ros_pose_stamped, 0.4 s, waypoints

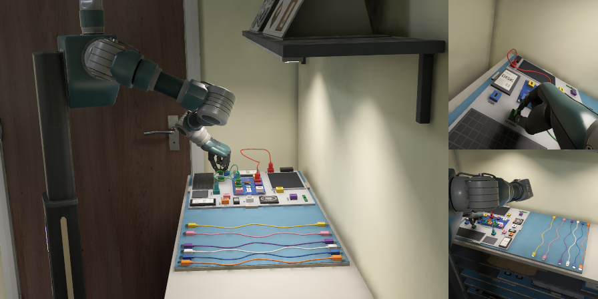R 479 30 65, 10 20 -98, 94 -35 2, 2, tips 15 35 124, 18 59 126, 6 45 63, -10 43 56, -22 42 51. Camera -222 -1780 593, 36 91 -23, 93 -37 -3
pose: {position: {x: 0.4786, y: 0.0304, z: 0.0648}, orientation: {x: -0.815, y: -0.569, z: -0.097, w: 0.052}}
gripper: {position: 0.0021}
thumb: {thumb_x: 0.0154, thumb_y: 0.0350, thumb_z: 0.1239}
index: {index_x: 0.0185, index_y: 0.0595, index_z: 0.1257}
middle: {middle_x: 0.0064, middle_y: 0.0446, middle_z: 0.0632}
ring: {ring_x: -0.0105, ring_y: 0.0430, ring_z: 0.0559}
little: {little_x: -0.0223, little_y: 0.0416, little_z: 0.0507}

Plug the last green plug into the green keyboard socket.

pose: {position: {x: 0.4780, y: 0.0320, z: 0.0597}, orientation: {x: -0.821, y: -0.563, z: -0.084, w: 0.037}}
gripper: {position: 0.0000}
thumb: {thumb_x: 0.0187, thumb_y: 0.0681, thumb_z: 0.1079}
index: {index_x: 0.0223, index_y: 0.0252, index_z: 0.1075}
middle: {middle_x: 0.0063, middle_y: 0.0444, middle_z: 0.0629}
ring: {ring_x: -0.0107, ring_y: 0.0433, ring_z: 0.0563}
little: {little_x: -0.0214, little_y: 0.0416, little_z: 0.0507}
